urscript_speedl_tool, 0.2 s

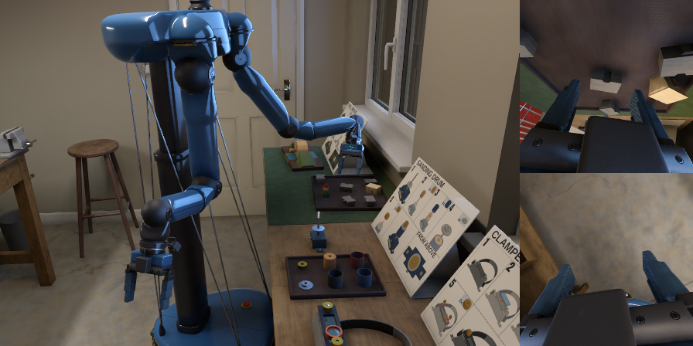R -312 684 874, -14 91 -40, -95 0 33, 94. L 368 687 1719, -18 87 -46, 93 0 -37, 69. Base. Camera 765, -1 37 93, 100 3 0

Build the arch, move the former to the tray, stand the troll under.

speedl(in_tool([0.000, 0.000, 0.000, 0.00, 0.00, 0.00]), a=5) # right
rq_move(0) # right
speedl(in_tool([-0.001, 0.002, 0.071, 0.00, 0.00, 0.00]), a=5) # left
rq_move(67) # left
set_base([0.000, 0.000, 0.00])
